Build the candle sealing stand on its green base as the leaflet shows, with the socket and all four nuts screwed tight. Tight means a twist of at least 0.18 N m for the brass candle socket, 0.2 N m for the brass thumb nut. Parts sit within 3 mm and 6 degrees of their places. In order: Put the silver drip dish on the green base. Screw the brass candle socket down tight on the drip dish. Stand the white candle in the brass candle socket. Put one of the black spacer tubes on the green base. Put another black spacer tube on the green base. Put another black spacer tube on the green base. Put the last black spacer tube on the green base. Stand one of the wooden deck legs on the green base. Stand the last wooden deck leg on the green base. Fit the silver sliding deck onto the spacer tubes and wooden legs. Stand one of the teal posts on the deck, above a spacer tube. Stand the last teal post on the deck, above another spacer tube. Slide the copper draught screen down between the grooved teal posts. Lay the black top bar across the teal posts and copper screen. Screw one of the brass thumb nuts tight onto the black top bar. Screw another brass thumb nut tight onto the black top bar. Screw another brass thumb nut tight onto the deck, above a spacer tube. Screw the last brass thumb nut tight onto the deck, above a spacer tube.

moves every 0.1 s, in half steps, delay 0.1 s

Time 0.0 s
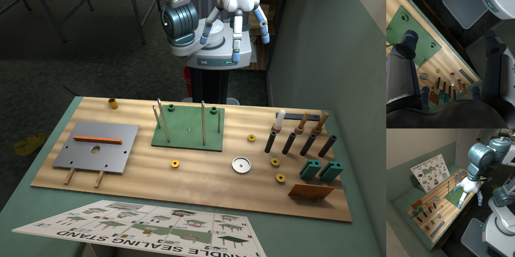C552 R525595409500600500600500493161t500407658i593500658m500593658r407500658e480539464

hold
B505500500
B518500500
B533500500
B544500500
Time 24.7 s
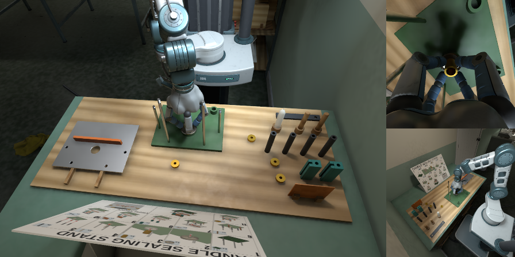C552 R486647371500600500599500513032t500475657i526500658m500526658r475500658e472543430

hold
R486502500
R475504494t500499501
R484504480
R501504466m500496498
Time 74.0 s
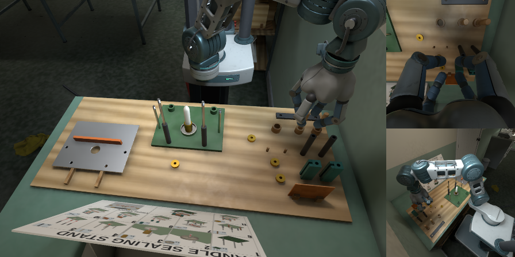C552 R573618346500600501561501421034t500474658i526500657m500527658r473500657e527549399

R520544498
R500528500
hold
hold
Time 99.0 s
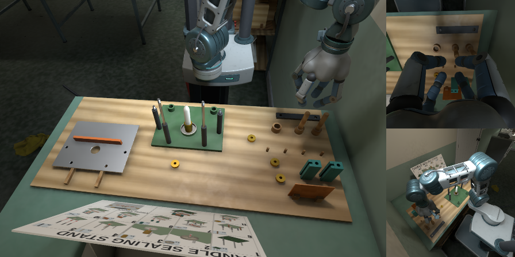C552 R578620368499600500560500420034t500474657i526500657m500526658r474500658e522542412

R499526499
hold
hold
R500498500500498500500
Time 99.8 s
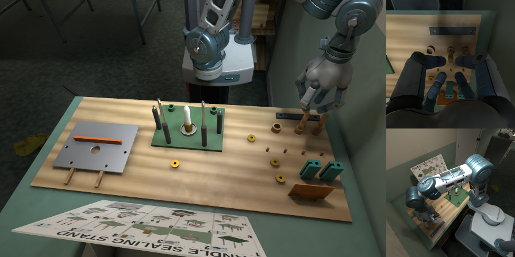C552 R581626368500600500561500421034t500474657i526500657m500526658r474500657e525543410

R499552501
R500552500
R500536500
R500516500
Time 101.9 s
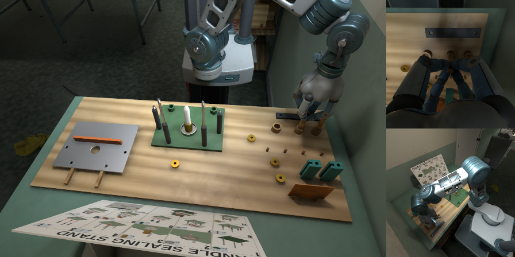C552 R581637368500600500561500421011t500485657i515500657m500514658r486500658e527545408

hold
hold
R499474499501500499500
R494448500
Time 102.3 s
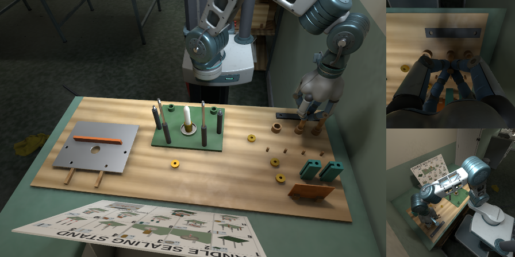C552 R581637368500600500561500421010t500485657i515500657m500514657r486500657e526545409

R473434506
R447438514t500508496m500486493r514500493
R419460522t500509495i486500492m500485491r515500491
R399484527t500511494i484500491m500483490r517500490
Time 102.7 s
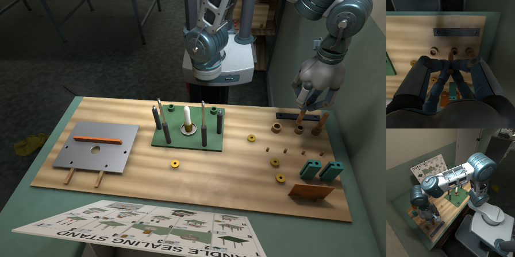C552 R575625369501600500561500421010t500485657i515500657m500514657r486500657e520542412

R390496529i483500491m500482490r518500490
R389496528
R390496529
R390496529
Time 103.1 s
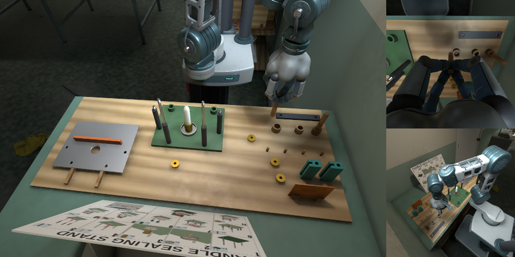C552 R551623376501600500561499421009t500485657i515500657m500514657r487500657e497539425

R390498529
R390498526
R392496528
R390496529
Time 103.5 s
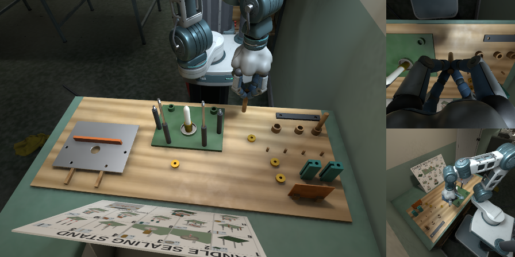C552 R528622382501600500561499421009t500485657i515500657m500514657r487500657e482540438

R390496529
R390496529
R392496528
R392498528e471506563
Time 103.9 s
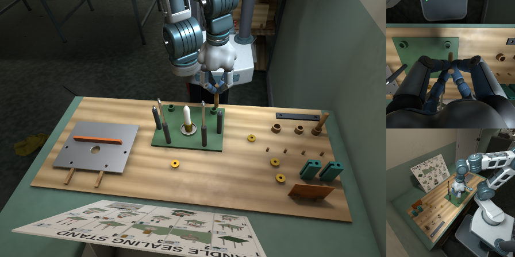C552 R505621388501600500561499421009t500485657i515500657m500514657r487500657e472542453

R392498528
R390496529
R392498528
R400502525
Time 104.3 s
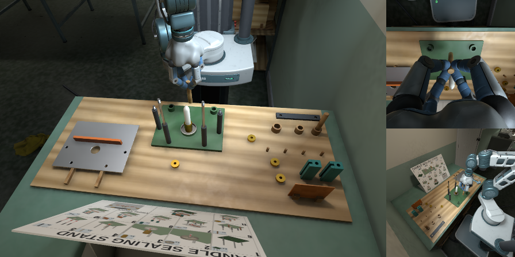C552 R482621394501600500561500421009t500485657i515500657m500514657r487500657e470543465

R430516516
R463528507
R487522501
R497508500
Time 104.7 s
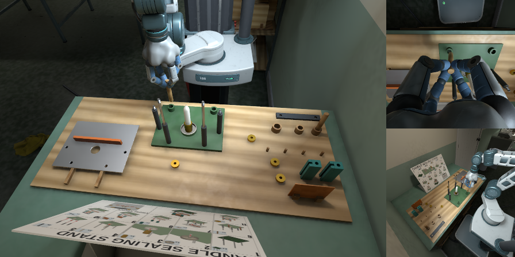C552 R470624397501600500561500421009t500485657i515500657m500514657r487500657e471542467

hold
hold
hold
R500500500
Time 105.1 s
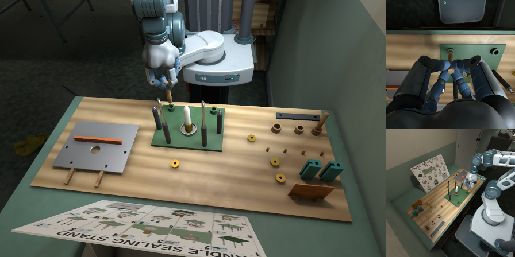C552 R470625397500600500561500421009t500485657i515500657m500514657r487500657e471542467

R500502500
R499506499
R499510499
R499512499
R501510499
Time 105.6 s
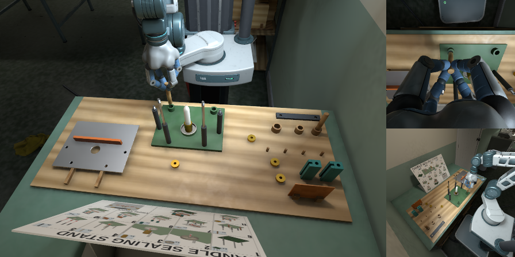C552 R469627397500600500561500421009t500485657i515500657m500514657r487500657e471542466

R501510499
R500510500
R499512499
R499512499e489494497
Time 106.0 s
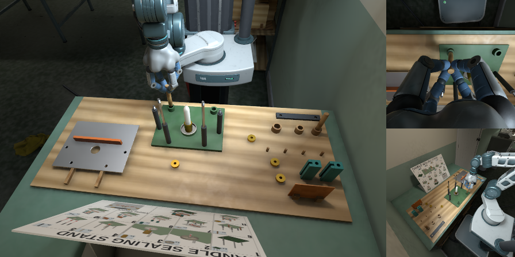C552 R470629396500600500561500421009t500485657i515500657m500514657r487500657e471542465

R500510500e486496497
R499510501e490496498
R500510500e494496497
R501510499e494496497
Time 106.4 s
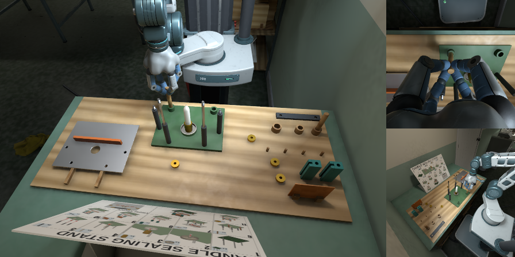C552 R469631396500600500561500421009t500485657i515500657m500514657r487500657e469541464

R501510501e494496497
R501512501e494496497
R500512500e496496496
R499508501e497498497
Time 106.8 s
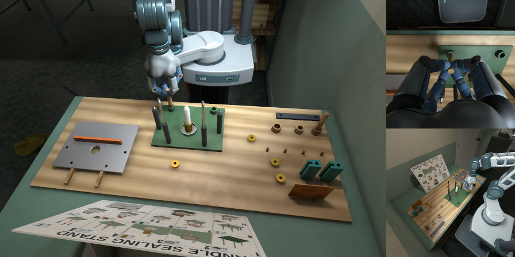C552 R470633396500600500561500421009t500485657i515500657m500514657r487500657e468540463

R500504500
hold
hold
hold
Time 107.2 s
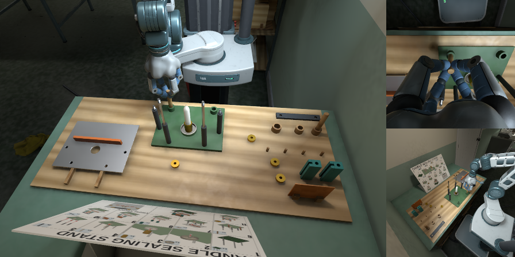C552 R470634396500600500561500421009t500485657i515500657m500514657r487500657e468540462

Rt500505498i491500496m500491496r509500496
Rt500500501i501500500m500499500r501500500
Rt500498500i502500500m500502500r498500500
Rt500496500i504500500m500504500r496500500
Rt500492499i508500499m500510499r490500499
R500500500t500491500i508500500m500510500r490500500
Rt500495500i505500500m500507500r493500500
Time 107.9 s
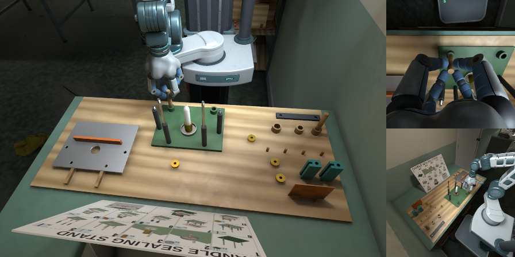C552 R470634396500600500561500421026t500477657i523500657m500522657r478500657e468540462

Rm500502500
hold
hold
R500472500t500498500i502500500m500502500r498500500
R506448500
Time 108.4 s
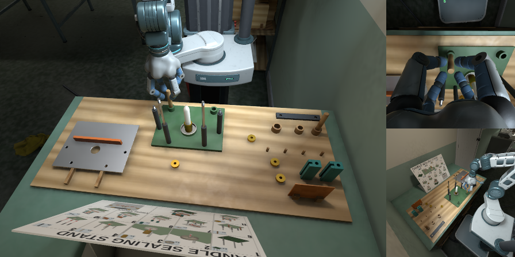C552 R470632396500600500561500421031t500475657i525500657m500525657r475500657e468540463

R534440493
R568450482
R594470475
R608486472500500500500
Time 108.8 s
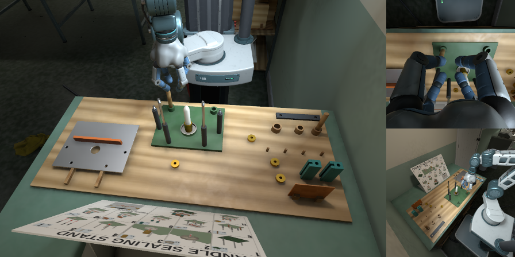C552 R479623394500600500561500421034t500473657i526500657m500526657r473500657e467541464

R611496472
R614496472
R614496472
R614496472
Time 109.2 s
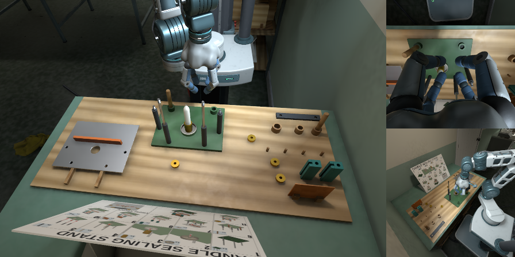C552 R505621388499600500561500420034t500473657i526500657m500527657r473500657e470540449

R611498472
R611496472
R611496472
R613496474
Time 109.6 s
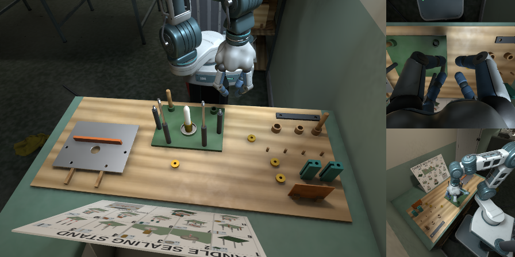C552 R525620383499600500561500421034t500473657i526500657m500527657r473500657e478539438

R613496474
R611496472
R613496471
R611496472
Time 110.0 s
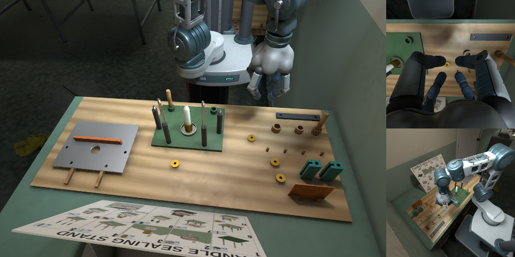C552 R552619376500600500561501421034t500473657i526500657m500527657r473500657e498539422

R613496474
R611496472
R613498471e589526455
R611500472
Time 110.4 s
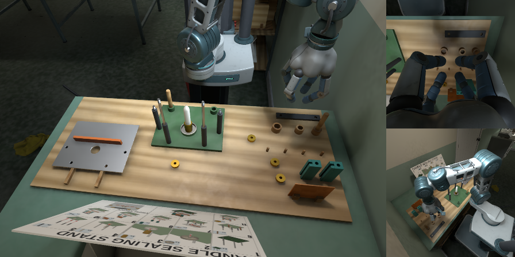C552 R572619371499600501561501421034t500473657i526500657m500527657r473500657e513541415

R605506475
R595516479
R558532486
R521538494
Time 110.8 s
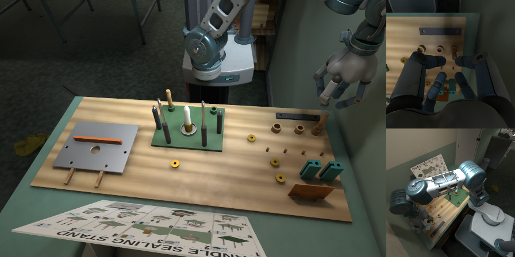C552 R593621367499600501561501421034t500473657i526500657m500527657r473500657e532548406

R499526499
R497510500
hold
hold
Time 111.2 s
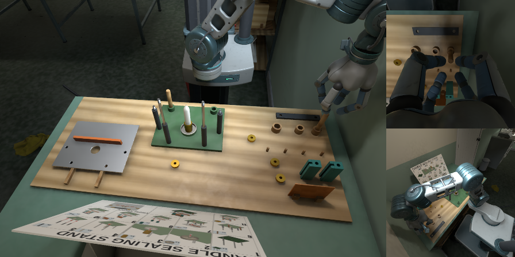C552 R594626366500600500561500421034t500473657i526500657m500527657r473500657e535550405

hold
R500524500
R500548500
R499558501
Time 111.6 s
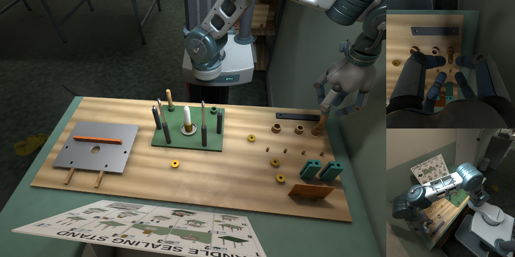C552 R594629366500600500561500421034t500473657i526500657m500527657r473500657e535550405

R500546500
R500526500
hold
hold
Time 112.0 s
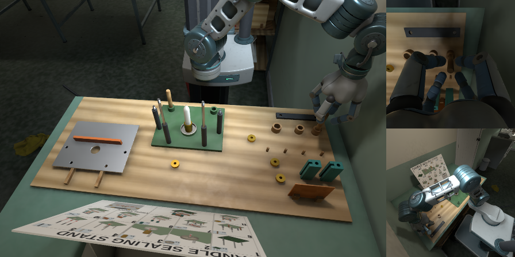C552 R594637366500600500561500421034t500473657i526500657m500527657r473500657e536551404

R499500501
hold
Rt500504500i496500500m500495500r505500500
hold
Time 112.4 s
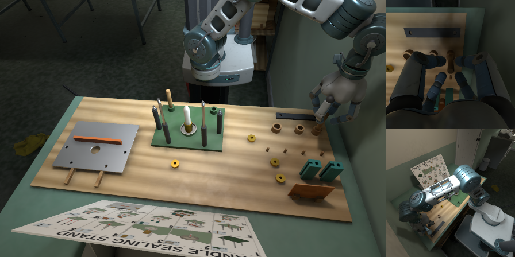C552 R594637366500600500561500421034t500473657i526500657m500527657r473500657e536551404

Rt500504500m500495500r505500500
Rt500504500i496500500m500495500r505500500
Rt500504500i496500500m500495500r505500500
Rt500504500i496500500m500495500r505500500
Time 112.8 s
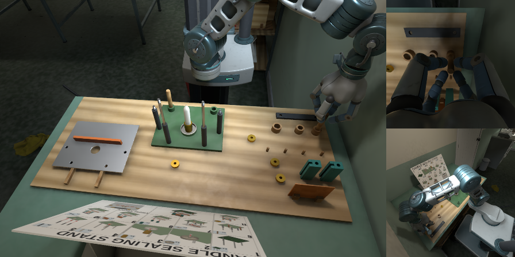C552 R594637366500600500561500421021t500480657i521500657m500519658r481500658e536551404

Rt500504500i496500500m500495500r505500500
Rt500504500i496500500m500495500r505500500
Rt500504500i496500500m500495500r505500500
Rt500500501i496500500m500499500r505500500
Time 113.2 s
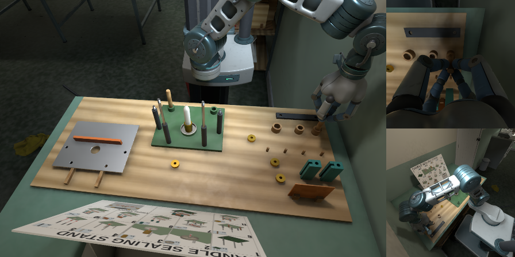C552 R594637366500600500561500421012t500484658i517500658m500515658r486500658e536551404

Rt500502498i497500498m500495497r505500497
R500500500t500507496i490500494m500488493r511500493
Rt500511493i484500490m500482489r517500489
Rt500511495i483500491m500482490r518500490
Rr517500490
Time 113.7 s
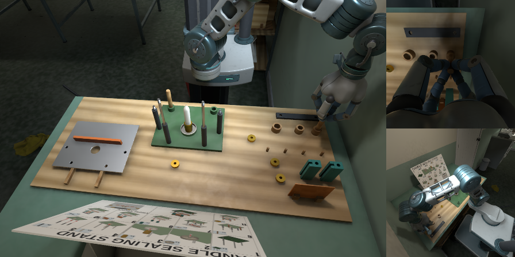C552 R594637366500600500561500421010t500485656i516500656m500513657r487500657e536551404

Rt500510495
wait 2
R500474500
R496450501
R477434508
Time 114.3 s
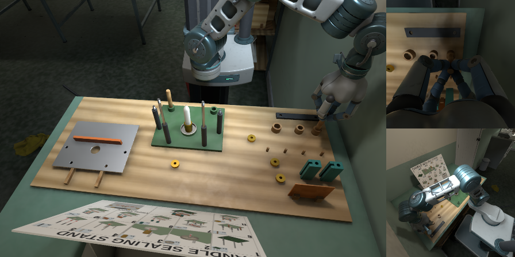C552 R594634366500600500561500421009t500485656i515500656m500513657r487500657e535550405

R450438514
R422458522
R401482530
R394494531
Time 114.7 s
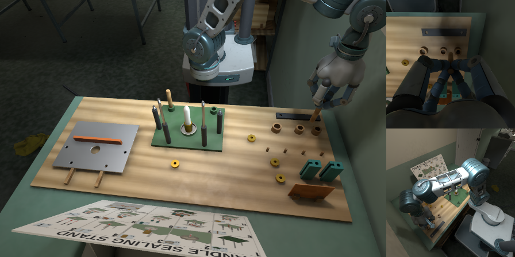C552 R585624369500600499561499421009t500485656i515500656m500513657r487500657e526546409

R393496532
R393496532
R393496532
R393494532
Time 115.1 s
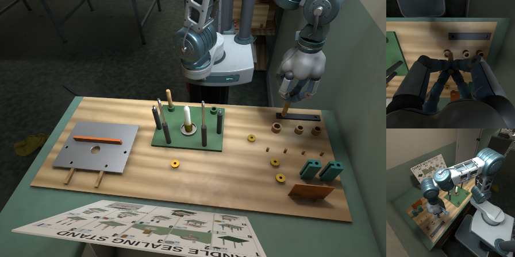C552 R560622376501600499561499421009t500485656i515500656m500513657r487500657e501540420

R394494534
R394496534
R394496531
R394496531
